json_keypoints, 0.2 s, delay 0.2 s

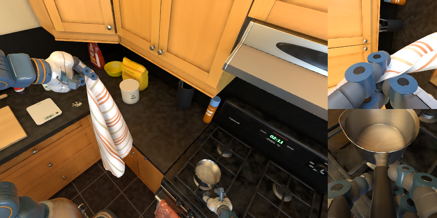R 664 -385 1013, 52 47 -71, 67 -74 0, 14, tips 0 -22 115, 17 17 116, -16 11 118. L 455 140 1562, 86 8 -50, -49 -13 -86, 0, tips 0 -3 112, 24 2 114, -24 3 113. Camera 296 -293 1870, 53 41 -74, 67 -74 8
{"right": {"points": [601.1, -441.6, 1098.6, 652.7, -372.6, 1013.3, 675.1, -397.5, 1013.3], "thumb": [0.0, -22.4, 114.7], "index": [16.7, 16.6, 116.1], "middle": [-16.0, 10.9, 118.3]}, "left": {"points": [351.2, 131.1, 1622.5, 449.8, 139.0, 1553.9, 459.6, 141.5, 1571.1], "thumb": [0.0, -2.6, 111.6], "index": [23.7, 1.7, 114.0], "middle": [-24.0, 3.2, 112.9]}}

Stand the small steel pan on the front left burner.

{"right": {"points": [600.8, -441.5, 1097.9, 642.4, -361.1, 1012.9, 685.2, -408.6, 1013.0], "thumb": [0.0, -36.1, 115.6], "index": [15.7, 32.3, 117.0], "middle": [-14.8, 35.7, 116.7]}, "left": {"points": [355.4, 135.8, 1626.5, 453.7, 150.4, 1558.6, 463.2, 153.5, 1575.9], "thumb": [0.0, -13.9, 101.9], "index": [15.5, 11.3, 107.8], "middle": [-15.5, 11.0, 107.9]}}
